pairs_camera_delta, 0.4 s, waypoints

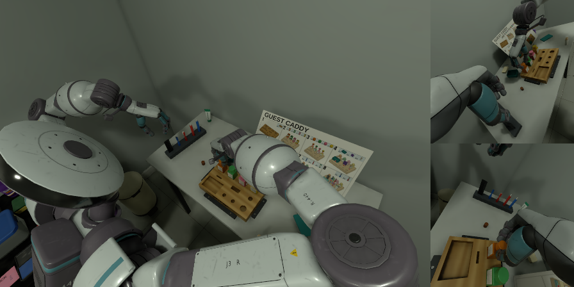R 30 79 902, 13 65 75, -43 -64 64, 19, tips 21 38 153, 34 76 154, 9 78 154. L -260 -56 876, 14 66 74, -96 28 -7, 38, tips 22 -29 153, 33 -87 155, 9 -87 155. Camera 1634, -13 -65 -74

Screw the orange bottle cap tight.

R: position x=-1 y=+1 z=+0 rotation rx=+3.1 ry=+15.3 rz=+17.1 grip=-15 thumb thumb_x=+1 thumb_y=+13 thumb_z=-3 index index_x=-1 index_y=-6 index_z=-2 middle middle_x=+0 middle_y=-7 middle_z=-2 | L: position x=+0 y=+0 z=+0 grip=-1 thumb thumb_x=+0 thumb_y=+0 thumb_z=+0 index index_x=+0 index_y=+1 index_z=+0 middle middle_x=+0 middle_y=+0 middle_z=+0
